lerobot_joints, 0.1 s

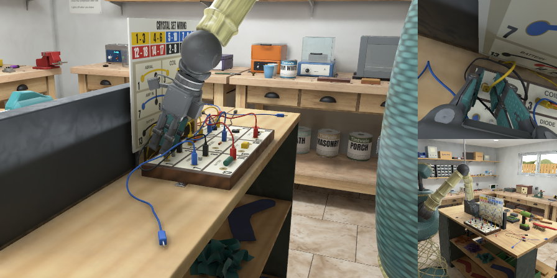R joints 140 8 35 121 -88 -28 84, 667 28 952, 38 10 -92, 28 -96 1, 24. Torso joints 604. Base. Camera 52 684 1219, 57 -77 -27, -80 -60 2
{"j1.pos": 140.1, "j2.pos": 7.7, "j3.pos": 35.2, "j4.pos": 121.0, "j5.pos": -87.8, "j6.pos": -28.3, "j7.pos": 83.6, "grip.pos": 22, "t1.pos": 603.9, "forward.pos": 0.0, "left.pos": 0.0, "turn_left.pos": 0.0}

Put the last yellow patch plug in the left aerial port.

{"j1.pos": 139.5, "j2.pos": 8.2, "j3.pos": 35.4, "j4.pos": 120.1, "j5.pos": -84.0, "j6.pos": -28.5, "j7.pos": 79.7, "grip.pos": 22, "t1.pos": 604.5, "forward.pos": 0.0, "left.pos": 0.0, "turn_left.pos": 0.0}
